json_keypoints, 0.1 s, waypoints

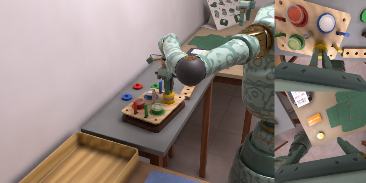R 382 -400 224, 0 -1 -100, 14 -99 1, 110. L 348 368 102, 2 1 -100, 14 -99 -1, 14. Base. Camera -338 1256 705, 62 -63 -47, -73 -68 -5
{"right": {"points": [382.4, -399.6, 344.0, 373.1, -335.9, 223.7, 391.8, -464.6, 224.4]}, "left": {"points": [345.6, 367.0, 222.1, 350.3, 351.5, 102.0, 345.5, 384.8, 102.2]}, "base": [0.0, 0.0, 0.000]}

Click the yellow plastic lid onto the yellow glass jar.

{"right": {"points": [381.9, -399.3, 343.1, 373.6, -335.6, 222.7, 392.4, -464.2, 223.4]}, "left": {"points": [346.4, 367.8, 206.4, 350.0, 354.8, 86.4, 346.2, 381.3, 86.4]}, "base": [0.0, 0.1, -0.001]}
